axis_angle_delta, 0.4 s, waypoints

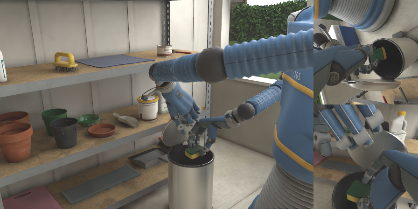R 467 -345 397, 43 20 -88, 66 -73 15, 51, tips 26 34 198, 37 111 200, 7 112 199, -22 106 194. L 583 -363 564, 20 -73 -66, 89 -15 43, 0, tips 106 -152 127, 41 -130 167, 9 -135 177, -24 -126 169. Camera 524 1025 1068, 10 -95 -30, -99 -10 -3

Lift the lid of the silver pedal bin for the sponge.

right position: 0.0 -0.2 -0.2; gripper: 3.6; thumb: 0.0 0.3 0.0; index: 0.0 -0.2 0.0; middle: 0.0 -0.1 -0.1; ring: 0.0 0.0 0.0
left position: 0.0 0.0 0.0; thumb: 0.0 0.0 0.0; index: 0.0 0.0 0.0; middle: 0.0 0.0 0.0; ring: 0.0 0.0 0.0
